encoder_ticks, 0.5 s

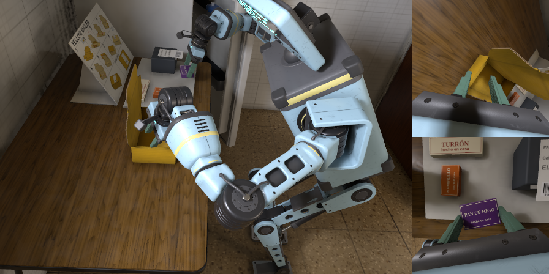R joints 110 76 -68 122 81 -83 34, 489 -356 844, 30 6 -95, 21 -98 0, 78. L joints 114 46 -63 109 79 -85 90, 572 174 902, 36 -29 -89, 42 -80 43, 40. Torso joints 279. Base. Camera 447 940 1577, -4 -76 -65, -100 -2 8
3300,2909,1275,3441,2968,1100,2429,78,3343,2571,1334,3292,2944,1082,3071,40,279,0,0,2048

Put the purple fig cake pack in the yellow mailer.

3356,2617,1244,3390,2891,986,2699,77,3306,2580,1453,3077,3249,1112,3179,40,279,0,0,2048
